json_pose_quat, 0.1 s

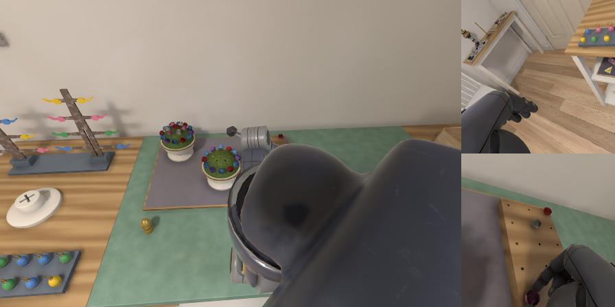R 247 -622 51, 0 0 -100, -12 -99 0, 8, tips 15 31 125, 15 64 126, 6 44 74, -10 40 66, -22 39 59. L 422 443 294, 0 0 -100, -100 0 0, 96, tips 15 12 123, 21 -106 124, 4 -106 125, -13 -107 122, -28 -104 102. Base. Head -60 43. Camera 73 -71 638, 36 -63 -68, -87 -50 0
{"right": {"position": [0.247, -0.622, 0.051], "rotation": [0.001, -0.998, 0.062, 0.000], "gripper": 0.008, "thumb": [0.015, 0.031, 0.125], "index": [0.015, 0.064, 0.126], "middle": [0.006, 0.044, 0.074], "ring": [-0.010, 0.040, 0.066], "little": [-0.022, 0.039, 0.059]}, "left": {"position": [0.422, 0.443, 0.294], "rotation": [0.001, 0.707, -0.707, 0.000], "gripper": 0.096, "thumb": [0.015, 0.012, 0.123], "index": [0.021, -0.106, 0.124], "middle": [0.004, -0.106, 0.125], "ring": [-0.013, -0.107, 0.122], "little": [-0.028, -0.104, 0.102]}, "base": [0.000, 0.000, 0.000], "head": [-1.051, 0.751]}

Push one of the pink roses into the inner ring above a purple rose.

{"right": {"position": [0.247, -0.622, 0.054], "gripper": 0.000, "thumb": [0.015, 0.035, 0.124], "index": [0.015, 0.061, 0.125], "middle": [0.006, 0.044, 0.071], "ring": [-0.010, 0.041, 0.064], "little": [-0.021, 0.039, 0.057]}, "left": {"rotation": [0.002, 0.707, -0.707, 0.000]}, "head": [-1.048, 0.751]}
